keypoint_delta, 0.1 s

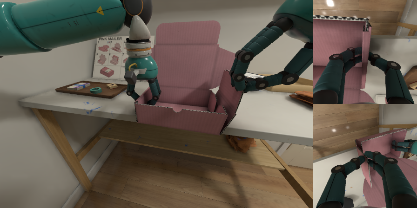R 175 61 202, -37 90 21, -86 -42 30, 0, tips 0 -7 144, 12 7 146, -12 9 147. L -38 158 304, 3 99 14, -97 -1 24, 3, tips 0 10 142, 12 -11 144, -12 -10 144. Base. Head 12 28. Camera 988, 0 47 88, 100 0 0

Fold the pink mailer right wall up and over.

R486499505509504495508505496t500500500m500499500 L500507500503500499494500501t500480490i500517492m500524486 B500500500
